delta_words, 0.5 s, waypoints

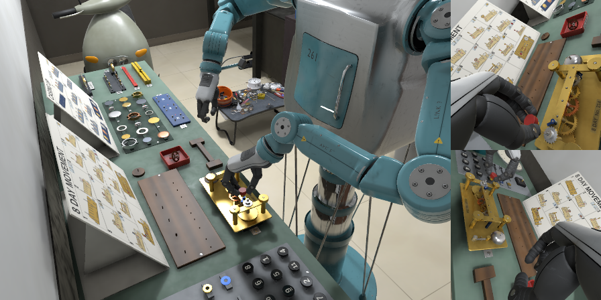R -70 560 934, 1 100 0, -39 0 -92, 10, tips 18 30 106, 17 65 108, 6 44 74. L 21 600 656, 0 100 0, 99 0 -13, 12, tips 16 -35 123, 24 -61 125, 7 -62 125. Base. Camera 717, -2 59 81, 100 4 0

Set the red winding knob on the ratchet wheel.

R right 0 open 1t500500500i500500500m500500500 L right 11 down 9 away 1 tipaway 0 close 12t501488496i499505499m500506498
